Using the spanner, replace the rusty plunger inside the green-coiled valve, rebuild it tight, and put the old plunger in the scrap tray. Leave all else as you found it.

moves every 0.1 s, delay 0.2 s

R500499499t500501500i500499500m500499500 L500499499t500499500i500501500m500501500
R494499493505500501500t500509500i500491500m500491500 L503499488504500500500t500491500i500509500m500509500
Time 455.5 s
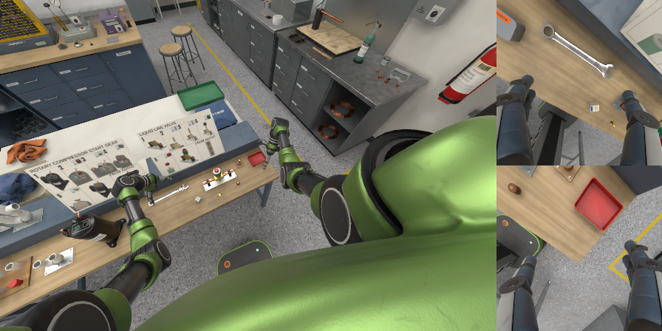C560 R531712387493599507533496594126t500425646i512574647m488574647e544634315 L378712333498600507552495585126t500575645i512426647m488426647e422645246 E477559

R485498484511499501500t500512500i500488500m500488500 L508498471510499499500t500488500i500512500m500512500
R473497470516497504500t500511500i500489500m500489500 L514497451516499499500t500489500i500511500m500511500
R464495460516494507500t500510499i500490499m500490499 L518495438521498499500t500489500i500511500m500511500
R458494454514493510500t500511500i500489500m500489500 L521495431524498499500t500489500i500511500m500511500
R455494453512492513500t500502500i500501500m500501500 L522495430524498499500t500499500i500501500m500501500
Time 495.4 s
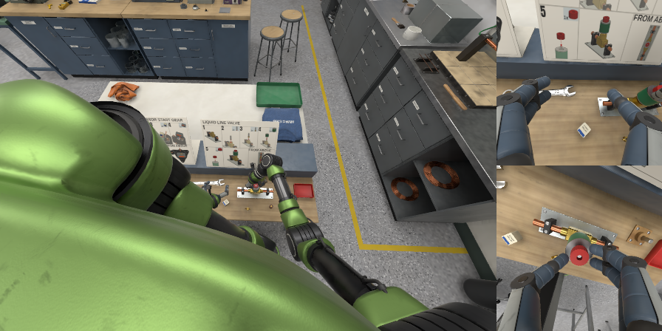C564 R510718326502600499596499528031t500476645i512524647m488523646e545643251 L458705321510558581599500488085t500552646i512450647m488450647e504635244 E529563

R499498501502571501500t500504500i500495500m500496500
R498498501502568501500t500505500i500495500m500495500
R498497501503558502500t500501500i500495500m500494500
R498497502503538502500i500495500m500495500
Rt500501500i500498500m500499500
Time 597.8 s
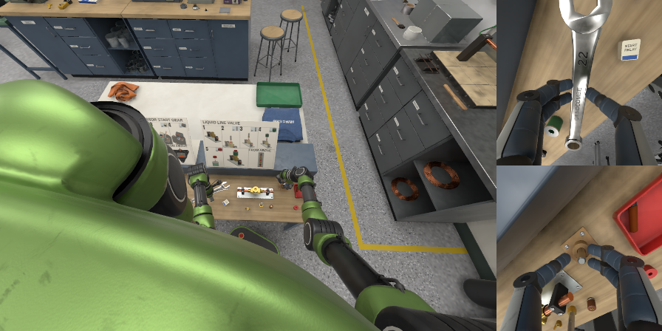C564 R555743338500600500580500439024t500479645i512520646m488520646e559641255 L443732320492599514542516411017t500517645i512483646m488484646e462649248 E529563

Rt500504500i500495500m500496500
Rt500504500i500495500m500496500
Rt500504500i500495500
Rt500504500i500495500m500496500
R500499499t500504500i500495500m500496500
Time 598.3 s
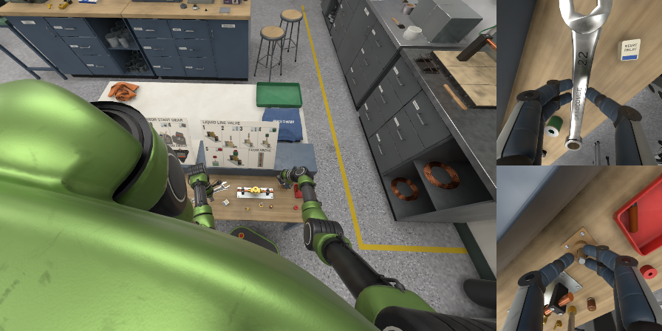C564 R555743338500600500580500439012t500485645i512513647m488514646e559641255 L443732320492599514542516411017t500517645i512483646m488484646e462649248 E529563

Rt500504500i500495500m500496500
Rt500504500i500495500m500496500
Rt500499500i500495500m500496500
Rt500502499i500499499m500499499
Rt500504498i500498498m500498498
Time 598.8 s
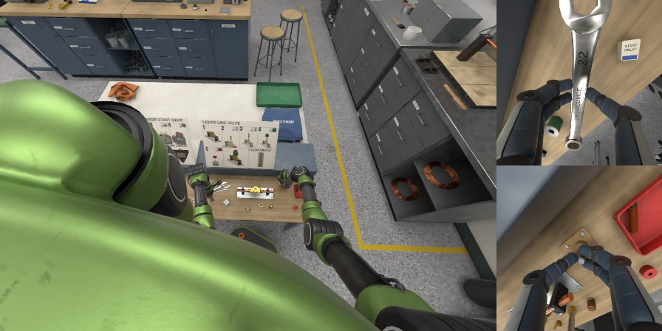C564 R555743338500600500580500439002t500489645i512507647m488510647e559641255 L443732320492599514542516411017t500517645i512483646m488484646e462649248 E529563

Ri500499499m500499499
Rt500505498i500498499m500497499
Rt500504499i500497499
hold
hold
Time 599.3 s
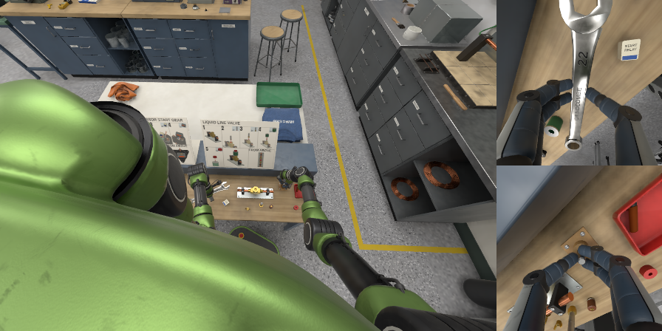C564 R555743338500600500580500439001t500490645i512507646m488510646e559641255 L443732320492599514542516411017t500517645i512483646m488484646e462649248 E529563

R500492499
R500483499
R500470499
R499459498
R492450496
R481449493
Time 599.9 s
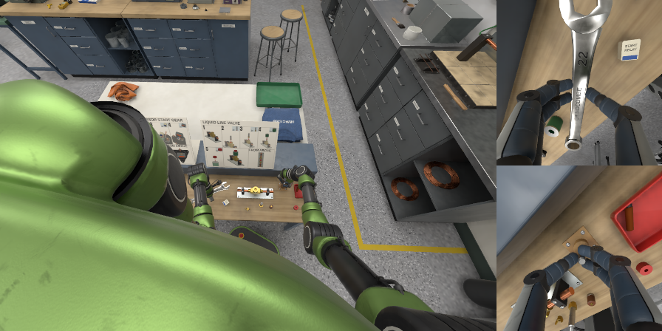C564 R555739338500600500580500439000t500490645i512507646m488510646e559643251 L443732320492599514542516411017t500517645i512483646m488484646e462649248 E529563

R464461490
R449476486
R439489484
R435496483
R434499483
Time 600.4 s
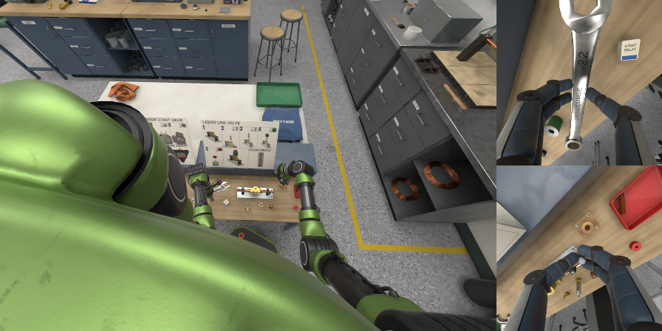C564 R545721336501600500580500439000t500490645i512507646m488510646e555647241 L443732320492599514542516411017t500517645i512483646m488484646e462649248 E529563

R435500483500500501500
R442501484
R451502487
R468504491
R483506495
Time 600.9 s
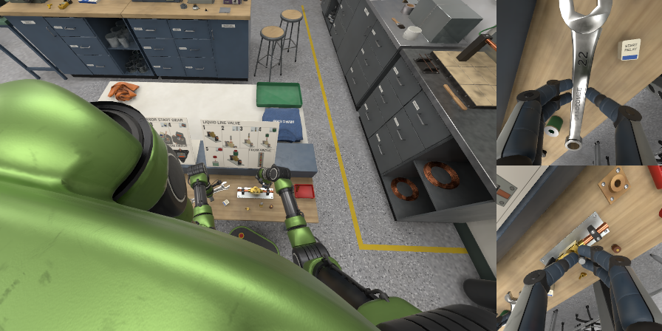C564 R518721330501600500579499439000t500490645i512507646m488510646e549648236 L443732320492599514542516411017t500517645i512483646m488484646e462649248 E529563

R494506497
hold
hold
R500500498
hold
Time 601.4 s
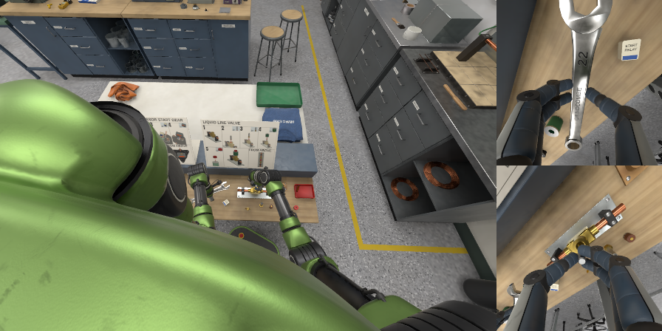C564 R510723328500600500579500439000t500490645i512507646m488510646e547648236 L443732320492599514542516411017t500517645i512483646m488484646e462649248 E529563

hold
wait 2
R500502499
R500504499
R500506499
R501506499
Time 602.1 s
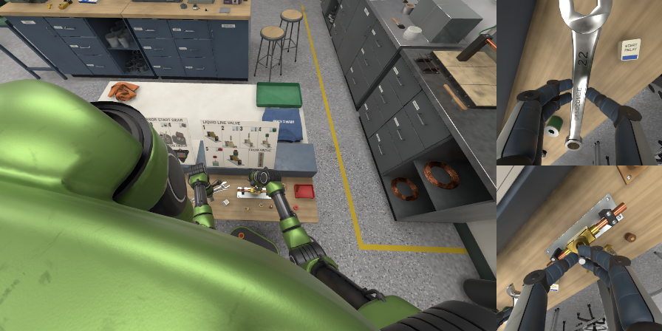C564 R510724327500600500580500439000t500490645i512507646m488510646e547648236 L443732320492599514542516411017t500517645i512483646m488484646e462649248 E529563

R501506499
R501507498
R500507498
R500507498
R500506499
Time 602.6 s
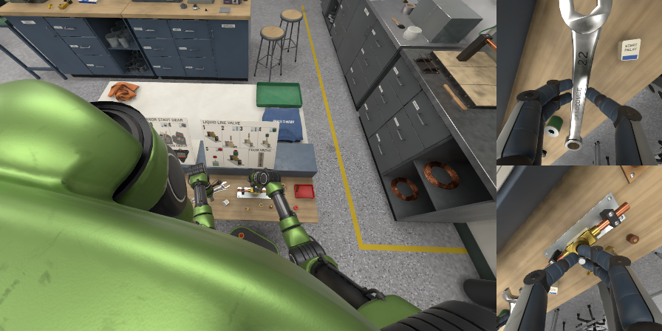C564 R510727327500600500580500439000t500490645i512507646m488510646e547648237 L443732320492599514542516411017t500517645i512483646m488484646e462649248 E529563

R501507499
R500506499
R500505499
hold
hold
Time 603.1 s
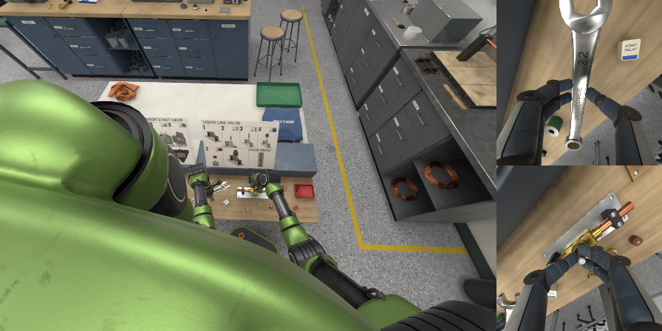C564 R510730327500600500580500439000t500490645i512507646m488510646e547648238 L443732320492599514542516411017t500517645i512483646m488484646e462649248 E529563

hold
Rt500503499
Rt500499500i500502500m500501500
Rt500492500i500510500m500507500
R501500498t500488500i500514500m500511500
Ri500514500m500511500
Ri500508501m500507501
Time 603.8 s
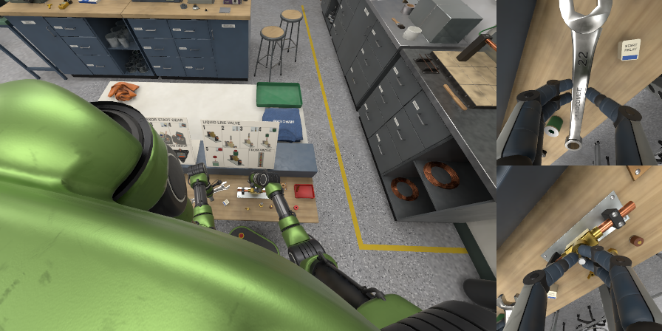C564 R510730328500600500580500439004t500489645i512508646m488511646e547647238 L443732320492599514542516411017t500517645i512483646m488484646e462649248 E529563

hold
Ri500501500
hold
hold
R500486499
R501474497500499500500
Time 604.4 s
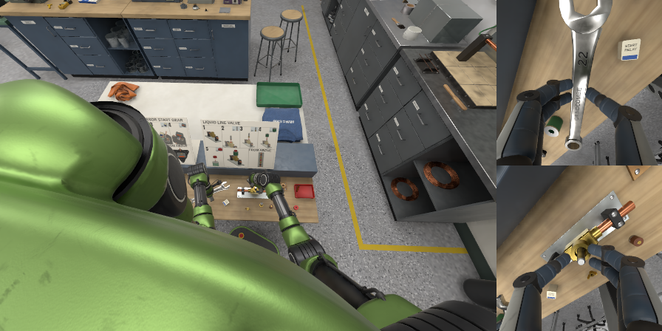C564 R510730327500600500580500439026t500478645i512521646m488522647e547648238 L443732320492599514542516411017t500517645i512483646m488484646e462649248 E529563

R505470489500494500500
R510476478500488500500
R513485469500482500500
R515494464500479500500
R516501463500478500500
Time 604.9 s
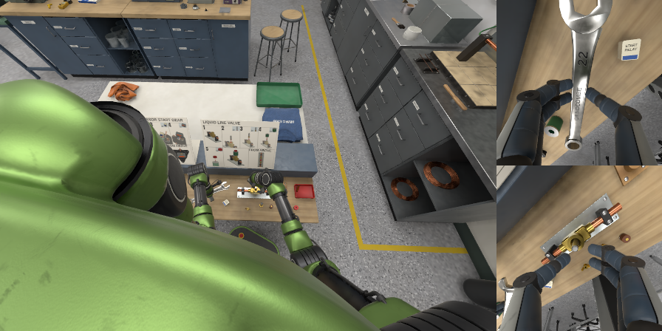C564 R512722323500600500584500446026t500478645i512521646m488522647e548649233 L443732320492599514542516411017t500517645i512483646m488484646e462649248 E529563

R516506463500479500500
R514512468500481500500
R510518474500485500500
R506519483499490500500
R503517491
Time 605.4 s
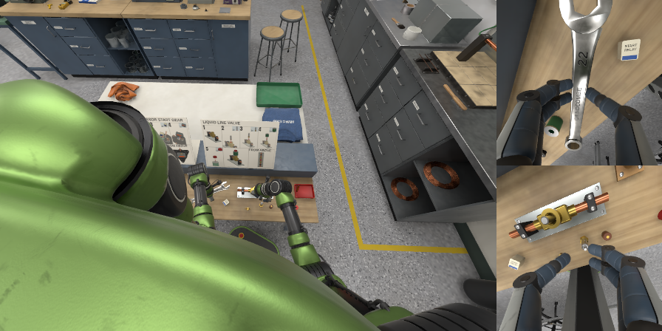C564 R518723309500600500596500473026t500478645i512521646m488522647e552651222 L443732320492599514542516411017t500517645i512483646m488484646e462649248 E529563

R502513496
R501509498
hold
hold
hold
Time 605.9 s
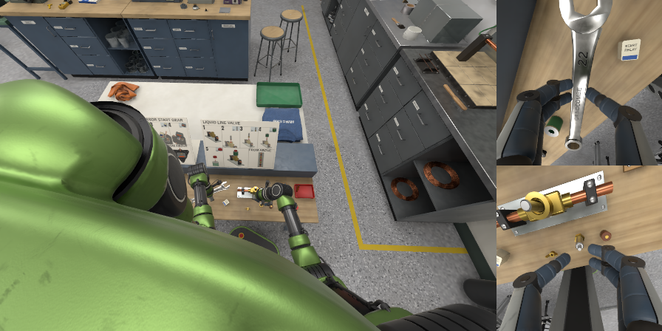C564 R519730306500600499598500480026t500478645i512521646m488522647e552651221 L443732320492599514542516411017t500517645i512483646m488484646e462649248 E529563

hold
R500506500501500500500
R499513501
R499519500
R499521500
R500521499
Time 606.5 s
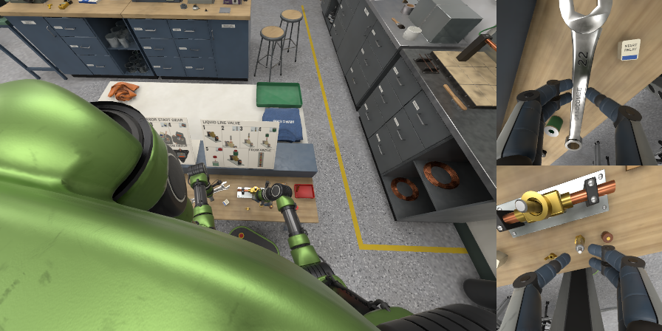C564 R519733307500600500598500479026t500478645i512521646m488522647e552651222 L443732320492599514542516411017t500517645i512483646m488484646e462649248 E529563

R500520499
R500516499
R500511499
R501506499
hold
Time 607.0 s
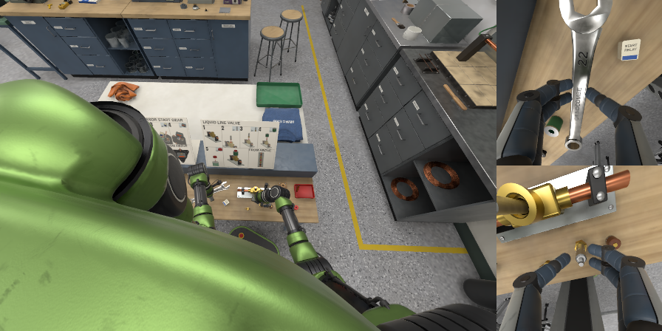C564 R519741307500600500598500479026t500478645i512521646m488522647e551650225 L443732320492599514542516411017t500517645i512483646m488484646e462649248 E529563

hold
R500500499t500503500i500496500m500495499
Rt500510500i500489500m500489499
Rt500503500i500498500m500496499
Rt500501500i500498500m500498500
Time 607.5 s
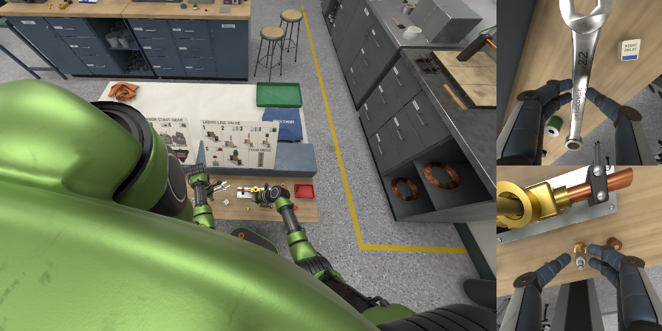C564 R519742307500600500598500479023t500480645i512520646m488520647e551650226 L443732320492599514542516411017t500517645i512483646m488484646e462649248 E529563

Rt500501500i500499500m500500501
Rt500507498i500494499m500495499
Rt500502500i500497500m500497500
Rt500501501
Rt500502499i500498499m500496499
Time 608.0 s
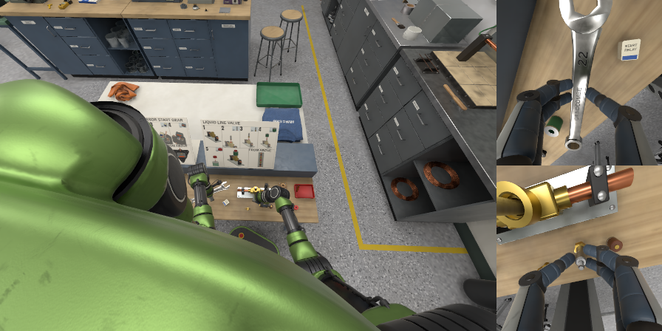C564 R519742307500600500598500479010t500486644i512513646m488514646e551650226 L443732320492599514542516411017t500517645i512483646m488484646e462649248 E529563

Rt500508496i500494497m500493497
Rt500512494i500492496m500491496
Ri500493497m500491496
Rt500506498i500496499m500492497
hold
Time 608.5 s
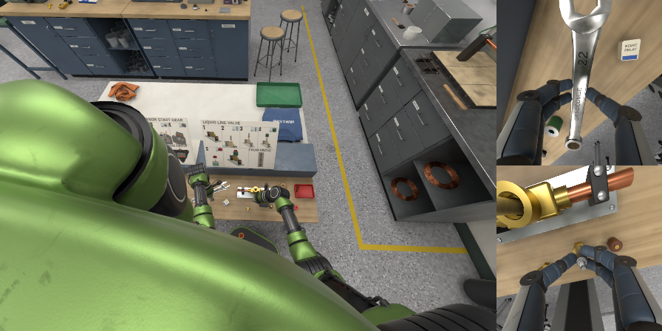C564 R519742307500600500598500479006t500489643i512510645m488513646e551650226 L443732320492599514542516411017t500517645i512483646m488484646e462649248 E529563

hold
R500490498
R500480498500498500500
R500472498500491500500
R500468499500484500500
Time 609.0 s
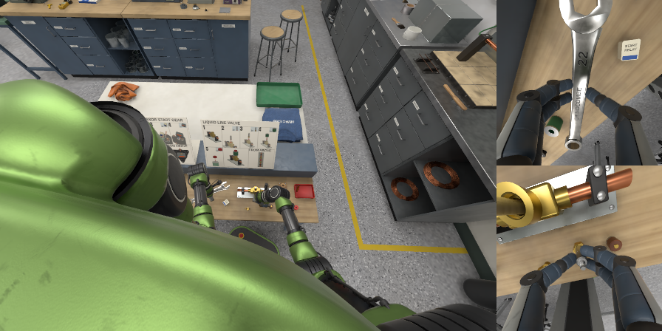C564 R519741307500600500598500479006t500488644i512510645m488512646e551650226 L443732320492599514542516411017t500517645i512483646m488484646e462649248 E529563

R500468499500479500500t500508497i500496499m500491497
R500468499500476500500t500509496i500494498m500490496
R500469499500475500500t500511496i500493498m500489496
R500470500500475500500i500493497
R500472501500476500500m500488495
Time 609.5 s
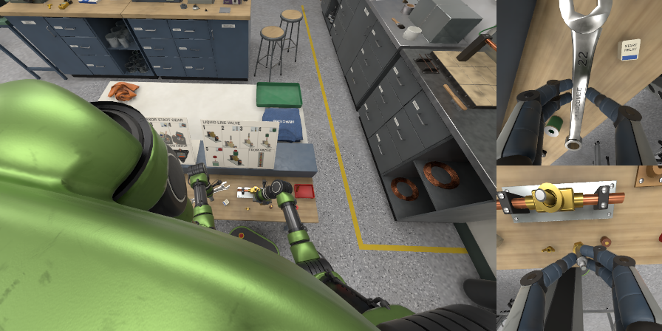C564 R519728307500600501600500505005t500489644i512510645m488512646e552650225 L443732320492599514542516411017t500517645i512483646m488484646e462649248 E529563

R499474503499476500500i500493497
R498476506499476500500
R496479509500476500500
R494484511500476500500
R492488515500476500500
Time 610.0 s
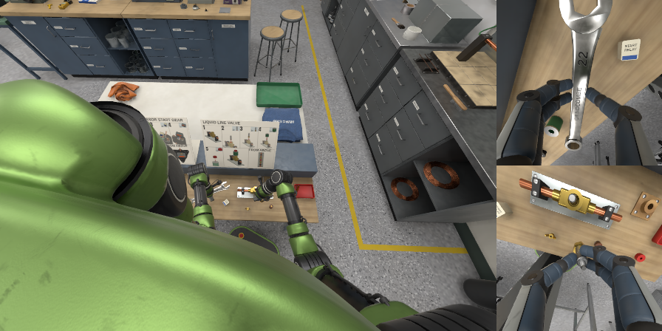C564 R518717308500600500592500539005t500489644i512509645m488512646e551649230 L443732320492599514542516411017t500517645i512483646m488484646e462649248 E529563

R491491519500475500500
R490494522499476499500
R490496524500476499500
R489498525500476500500
R489499523500478500500
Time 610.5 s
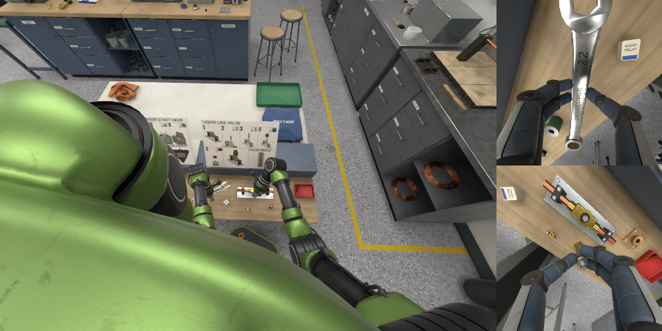C564 R515713316500600500573500569005t500489644i512509645m488512646e547646243 L443732320492599514542516411017t500517645i512483646m488484646e462649248 E529563

R490499520500480500500
R493498515500485500500
R495498510500489500500
R498499506
R499499503500496500500
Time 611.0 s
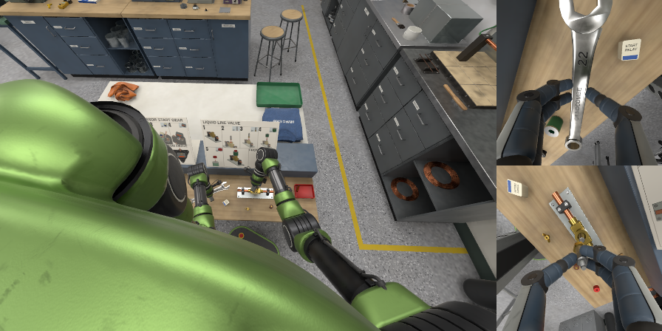C564 R511713325500600500550500587005t500489644i512509645m488512646e542639257 L443732320492599514542516411017t500517645i512483646m488484646e462649248 E529563

hold
R500499500
hold
hold
hold
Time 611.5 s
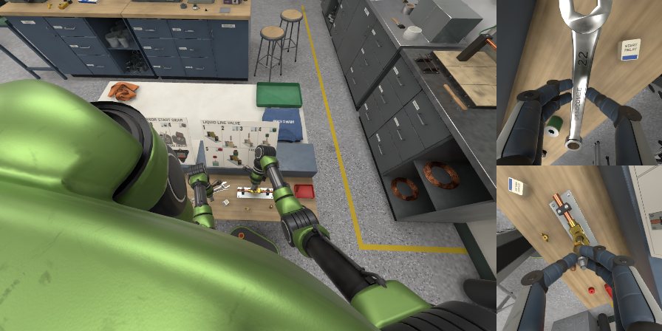C564 R510713326500600500546500589005t500489644i512509645m488512646e541637261 L443732320492599514542516411017t500517645i512483646m488484646e462649248 E529563

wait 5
R500500498501500500500
R500502497503500499500
R499504496505500498500
R499505496506500497500
R499506496506500497500
R499506497
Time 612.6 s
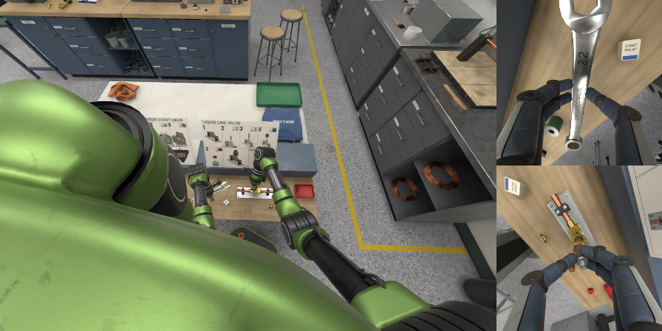C564 R510714326501600503546497589005t500489644i512509645m488512646e541638259 L443732320492599514542516411017t500517645i512483646m488484646e462649248 E529563

R500507497
R500506498
R501507499m500487495
R501506499
R501506499
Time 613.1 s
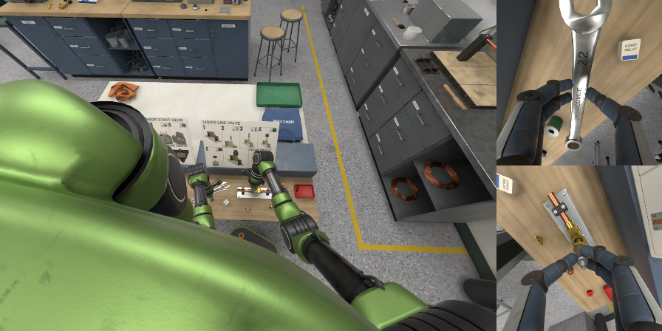C564 R510717326504600507546492589005t500489644i512509645m488512646e541640257 L443732320492599514542516411017t500517645i512483646m488484646e462649248 E529563

R501506499
R501507499
R501507499499500501500
R501507499498500501500
R501506499498500501500
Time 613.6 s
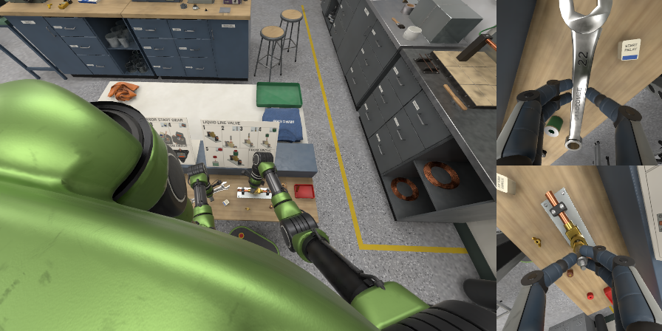C564 R510720326504600507546492588005t500489644i512509645m488512646e540639258 L443732320492599514542516411017t500517645i512483646m488484646e462649248 E529563

R500505500498500501500
R501504499496500502500
R501502499495500503500
hold
hold
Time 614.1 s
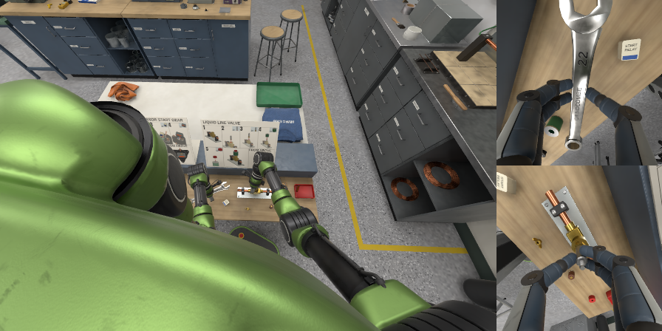C564 R510723326501600503546496589005t500489644i512509645m488512646e540637261 L443732320492599514542516411017t500517645i512483646m488484646e462649248 E529563

hold
hold
R501500499t500513494i500492497m500486494
R500500499500504500500t500515493i500491496m500485493
R500500500500523500500
R500500500500545501500
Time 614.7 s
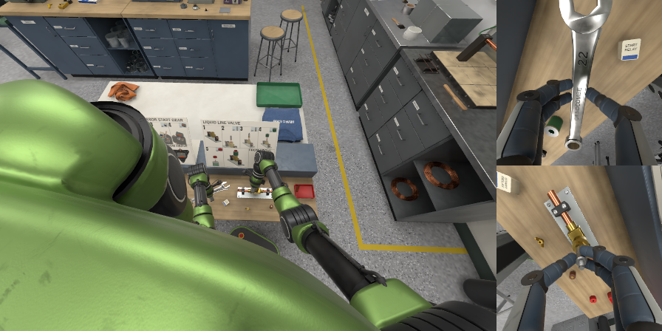C564 R510723326500600501546499589004t500489644i512509645m488511646e540635264 L443732320492599514542516411017t500517645i512483646m488484646e462649248 E529563

R500500500500562501500t500516492m500485493
R500500500500570501500i500491497
R500500500500572501500
R500500500500573501500
R500500500500573501500
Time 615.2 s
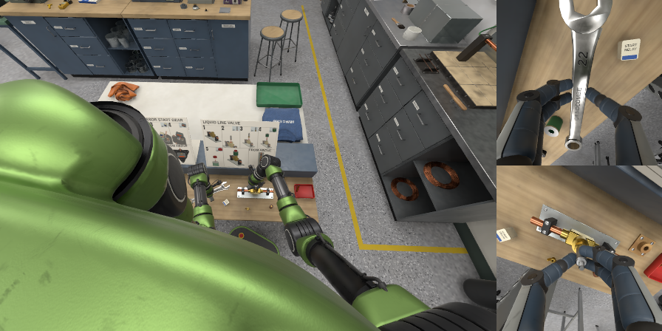C564 R510723327501600501593499538004t500489644i512508645m488511646e544641255 L443732320492599514542516411017t500517645i512483646m488484646e462649248 E529563

R500500500501572502500
R501500500502568502500
R501500499502564501500
R500500499502550501500t500508497i500496498m500492497
Rt500501500i500501500m500500501
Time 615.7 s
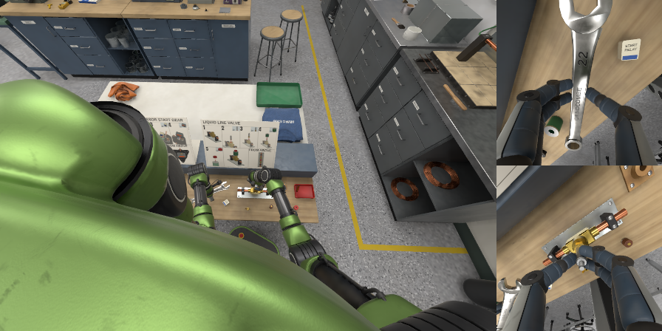C564 R510723328501600499581499441004t500489644i512508645m488511646e547648238 L443732320492599514542516411017t500517645i512483646m488484646e462649248 E529563

R499500499501502501500t500499500i500502500m500501500
R499501498501475500500t500497500i500502500m500502500
R499501498500455500500t500496500i500503500m500503499
R498500497500441500500t500493500i500508501m500506500
R498499498501434501500t500492500i500510501m500506500
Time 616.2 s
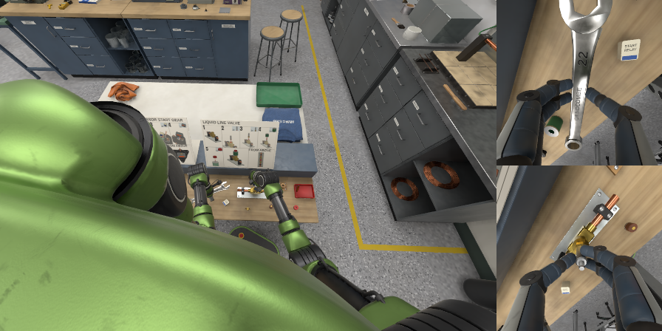C564 R510723328501600500570500429009t500486644i512510645m488513646e547649234 L443732320492599514542516411017t500517645i512483646m488484646e462649248 E529563

R498498499501430501500t500495501
R499498499500429501500i500504501
R500498498500428501500
R501498498499428501500
R501498497499428500500
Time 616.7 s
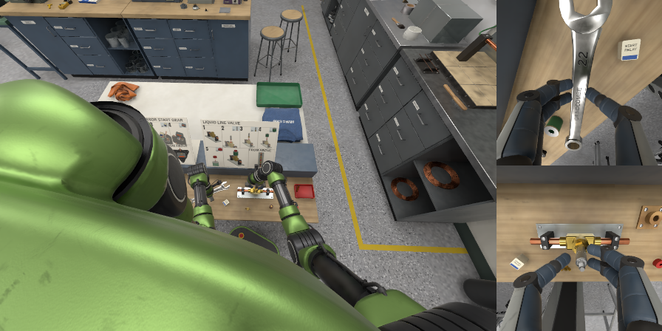C564 R510724327501600501599499516024t500479645i512520646m488520646e546645246 L443732320492599514542516411017t500517645i512483646m488484646e462649248 E529563

R501497498499429500500t500505500i500495500m500496501
R501498497499429499500m500491501
R501498497499434499500t500505500i500495500m500496500
R502498497499454499500t500505500i500495500m500494500
R502498497499475499500t500505500i500495500
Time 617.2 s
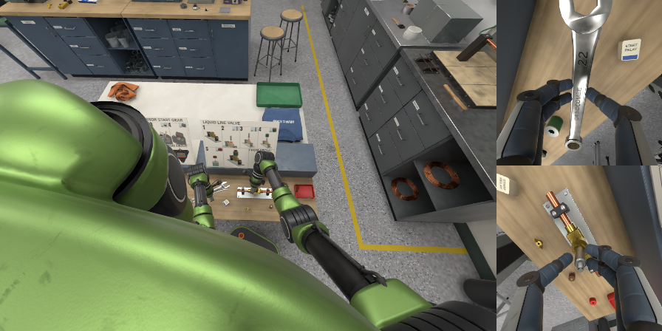C564 R510724326499600502537499593016t500483645i512516647m488515647e540635263 L443732320492599514542516411017t500517645i512483646m488484646e462649248 E529563

R501498498499491499500t500504499i500497499m500495499
Rt500510495i500492496m500490496
Rt500508496i500495497m500491496
Ri500495498m500490496
R500498499500514500500t500509497i500495499m500489496
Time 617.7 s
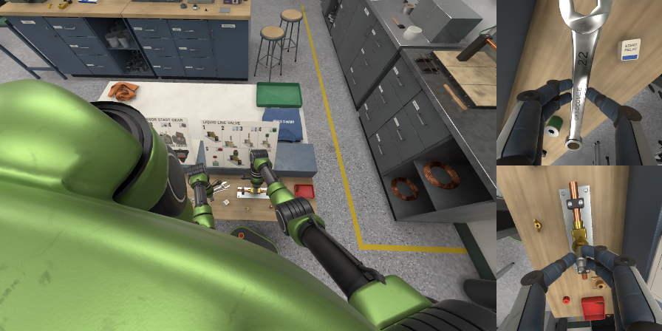C564 R510723326499600500507500600006t500488645i512510645m488512647e536631269 L443732320492599514542516411017t500517645i512483646m488484646e462649248 E529563

R500499499500537500500t500512495i500493498m500487495
R500499500500557500500i500494498
R500499500500567500500t500511495i500496498m500488495
R499498500500570501500m500489496
R499498500500572501500t500512495i500496498m500488495
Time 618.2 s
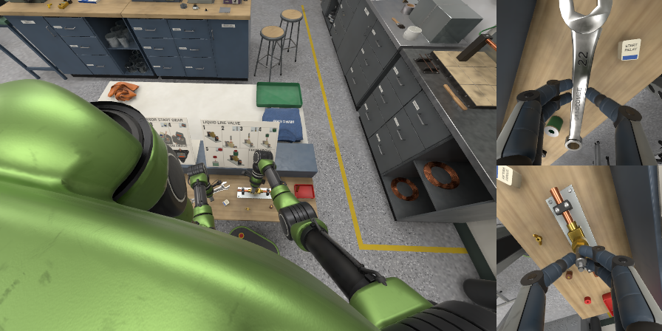C564 R510724326500600501547499588005t500488645i512508645m488511647e539634265 L443732320492599514542516411017t500517645i512483646m488484646e462649248 E529563

R499499500500572501500
R500499500501572501500t500513494i500494498m500486494
R500499500501572501500
R500498500501572501500
R500498500501569502500t500512495i500495498
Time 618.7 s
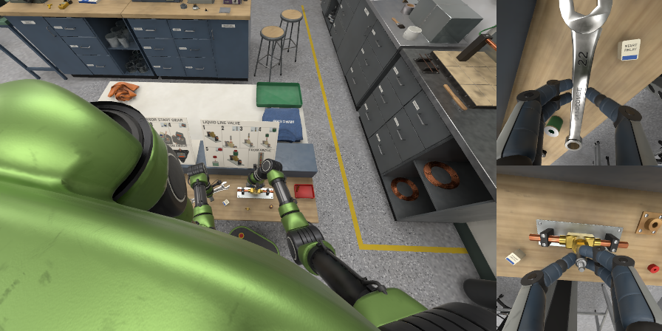C564 R510724327501600500600499504005t500488644i512508645m488512647e545644249 L443732320492599514542516411017t500517645i512483646m488484646e462649248 E529563

R500499499501564501500
R500499499502556501500t500508497i500497499m500491497
R499498499502537501500t500502499i500499500m500497499
R499498499502513501500t500499500i500501500m500501500
R499499498501484500500t500498500i500502500m500502500
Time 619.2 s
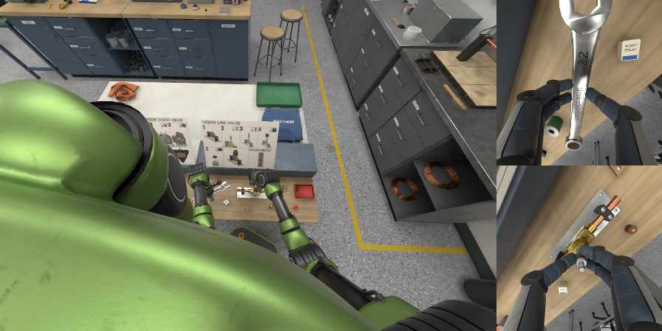C564 R510724327500600499563499423005t500488644i512509645m488512647e547648234 L443732320492599514542516411017t500517645i512483646m488484646e462649248 E529563

R499500498500462499500t500496500i500503500m500502500
R499500497500445499500t500495500i500505500m500504499
R499500498500436500500t500493500i500509500m500507499
R498499498500431501500t500495501i500509501m500505500
R499498498500429501500i500506501m500503500
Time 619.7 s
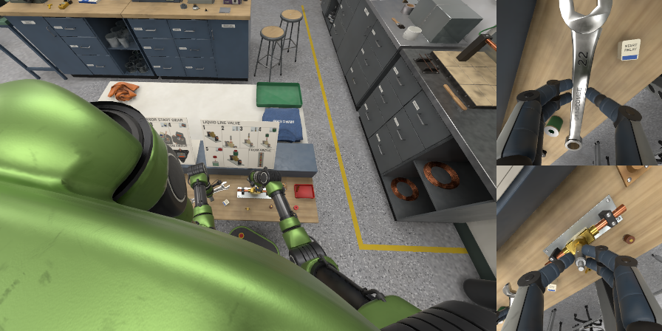C564 R510724327501600500586499450014t500483645i512513646m488516647e547648236 L443732320492599514542516411017t500517645i512483646m488484646e462649248 E529563

R500498498500428501500i500502501
R501498497499428501500
R501499497499428500500
R501499496499428499500t500502500i500498500m500498500
R502498497499429499500t500505500i500495500m500495500
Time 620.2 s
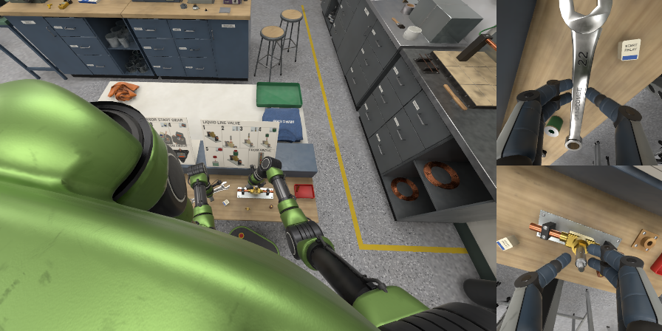C564 R510724327500600502588499547024t500479645i512520647m488520647e545642252 L443732320492599514542516411017t500517645i512483646m488484646e462649248 E529563

R502498497499429499500t500505500i500495500
R502498497498445499500t500505500i500495500m500495500
R502498496498467499500t500505500i500495500m500495500
Rt500505498i500496499m500496499
Rt500514494i500490496m500490496
